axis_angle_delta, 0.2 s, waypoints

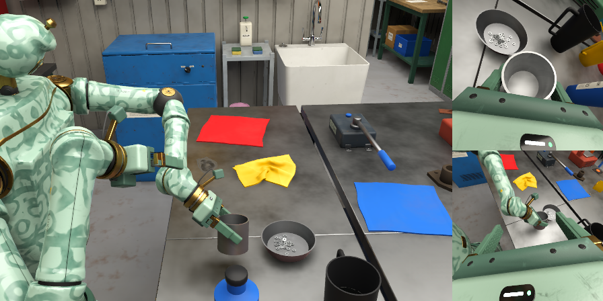R 384 -137 1212, 43 71 -56, 90 -31 30, 110. L 559 -44 961, 75 -25 -61, -9 -95 29, 79. Camera 530 -854 1634, 1 88 -47, 100 -2 -2

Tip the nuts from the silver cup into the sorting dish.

right position: 0.0 0.0 0.0
left position: -1.4 -0.1 -0.3; rotation: 0.76 -0.16 -0.63 9.6; gripper: 6.9
